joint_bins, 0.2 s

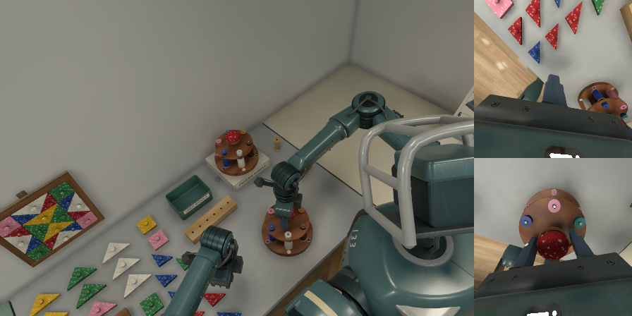R joints 91 16 -100 105 -92 81 -126, 378 0 116, 0 0 -100, 57 -82 0, 61. L joints 105 70 -108 133 -89 85 -79, 330 262 161, 0 1 -100, 63 -78 -1, 0. Torso joints 378. Base. Camera -31 387 1089, 55 -33 -77, -63 -77 -12

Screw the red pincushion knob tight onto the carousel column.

128 128 128 128 128 128 127 142 128 128 128 128 128 128 128 1 128 128 128 128
